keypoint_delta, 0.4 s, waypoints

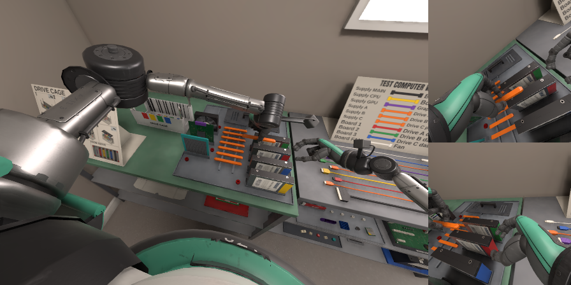R 327 460 328, -72 67 17, 23 1 97, 36, tips 15 21 124, 24 72 125, 6 72 125, -10 40 66, -22 39 60. L 171 406 364, -1 100 -1, -25 -1 -97, 0, tips 15 -37 124, 16 -59 125, 7 -44 63, -10 -42 57, -22 -41 52. Base. Head 17 49. Camera 566, -1 77 64, 100 1 0

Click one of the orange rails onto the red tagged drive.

R500500500499500495501500504t500500500i500500500m500500500r500500500l500500500 L564522502501500502501500502t501490497i502510497m500499500r500499499l500499499 B500500500 E500499
